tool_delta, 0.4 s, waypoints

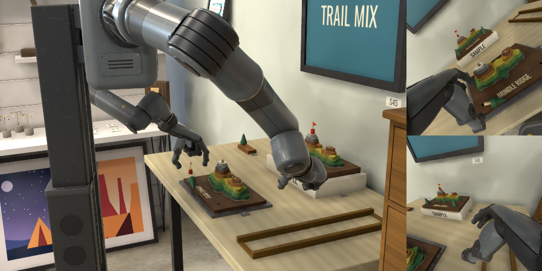R 222 446 1129, -24 74 63, 94 0 35, 64, tips 17 6 124, 27 87 125, 6 87 125, -13 41 66. L -54 487 1418, 1 100 0, -93 1 -36, 43, tips 17 -8 120, 28 -90 124, 6 -44 75, -13 -40 67. Base. Camera 566, -1 27 96, 100 3 0

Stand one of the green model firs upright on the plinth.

R500500500500500500499t500500500i500500500m500500500r500500500 L500500500500500500528t500519502i501486501m500500500r500500500 B500500500
